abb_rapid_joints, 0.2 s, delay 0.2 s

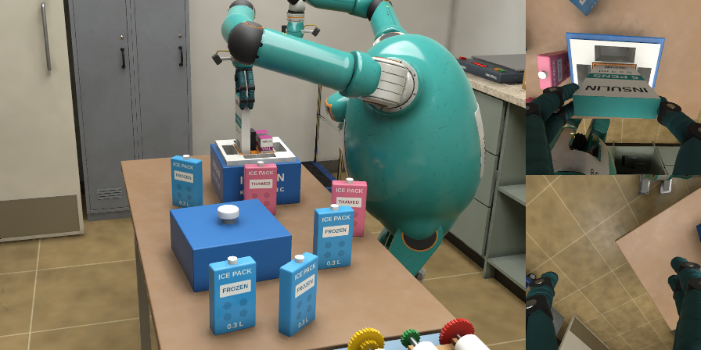R joints 87 102 -58 111 110 -99 -56, 371 -400 1097, 0 0 -100, 0 100 0, 126, tips 0 -75 146, 12 74 147, -12 74 147. L joints 110 49 -72 100 -72 94 14, 423 57 1080, -2 -1 -100, 46 -89 0, 83, tips 0 53 145, 12 -47 147, -12 -47 147. Torso joints 472. Base. Camera -54 1754 1504, 22 -91 -34, -97 -24 1
T_ROB_R: MoveAbsJ [87.1,102.2,-58.1,111.4,110.5,-98.7,-56.4], vmax, fine, tool0;
T_ROB_R: g_MoveTo 126.1;
T_ROB_R: Set_thumb [0.0,-74.9,145.6];
T_ROB_R: Set_index [11.5,73.7,146.7];
T_ROB_R: Set_middle [-11.5,73.7,146.7];
T_ROB_L: MoveAbsJ [110.0,48.5,-71.6,100.2,-72.1,94.5,14.0], vmax, fine, tool0;
T_ROB_L: g_MoveTo 83.0;
T_ROB_L: Set_thumb [0.0,53.5,145.4];
T_ROB_L: Set_index [11.5,-46.6,146.6];
T_ROB_L: Set_middle [-11.5,-46.5,146.5];
Set_torso [471.8];
Set_base [0.0,0.0,0.0];

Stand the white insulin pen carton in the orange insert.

T_ROB_L: MoveAbsJ [104.2,47.6,-74.5,103.5,-78.2,89.1,15.5], vmax, fine, tool0;
T_ROB_L: g_MoveTo 68.0;
T_ROB_L: Set_thumb [0.0,37.3,144.9];
T_ROB_L: Set_index [11.5,-34.5,145.7];
T_ROB_L: Set_middle [-11.5,-33.0,145.7];
